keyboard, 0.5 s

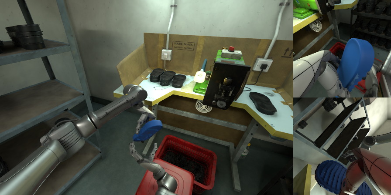R -18 614 484, -10 -40 91, -89 -38 -26, 104, tips 8 -21 127, 25 124 128, 7 123 129, -11 124 125. L -2 545 512, -14 87 -47, -83 -36 -43, 87, tips 10 0 134, 25 -105 137, 7 -102 135, -11 -47 60. Base. Head 0 32. Camera 1280, 0 54 84, 100 0 0

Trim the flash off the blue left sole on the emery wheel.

R> a2 r9 w18 j1 L> x15 index 0 -1 0
